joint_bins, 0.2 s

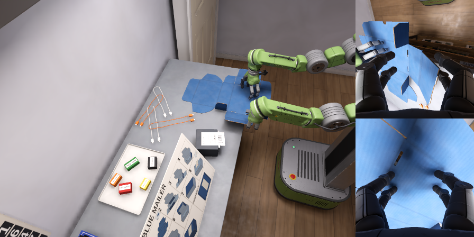R joints -16 14 44 47 49 -132 -61, 568 -59 17, 1 1 -100, -58 82 0, 80, tips 19 -48 146, 18 48 146, -18 48 147, -18 -48 146. L joints 16 -7 73 45 92 -149 -32, 520 196 96, 4 -49 -87, -1 87 -49, 80, tips 19 48 147, 18 -48 147, -18 -48 147, -18 50 147. Torso joints 681. Base. Camera 579 966 1036, 27 -55 -79, -94 -32 -9

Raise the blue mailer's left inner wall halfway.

128 128 128 128 128 128 128 160 128 128 128 128 129 128 128 128 128 128 128 128 116 136 143 114 132 125 146 162 128 128 128 128 128 128 128 128 128 128 127 128 128 128 128 128
